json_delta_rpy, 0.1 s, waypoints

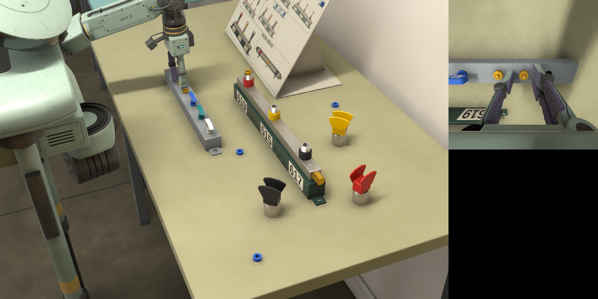R 536 289 58, 0 0 -100, 1 100 0, 35. Base. Camera 170 -1153 921, 25 75 -61, 93 -35 -5

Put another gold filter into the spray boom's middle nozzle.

{"arm": {"position": {"x": 0.8, "y": 0.1, "z": -2.5}, "rotation": {"roll": 0.0, "pitch": 0.0, "yaw": 0.8}}, "base": {"forward": -0.1, "left": -0.1, "turn_left": 0.0}}
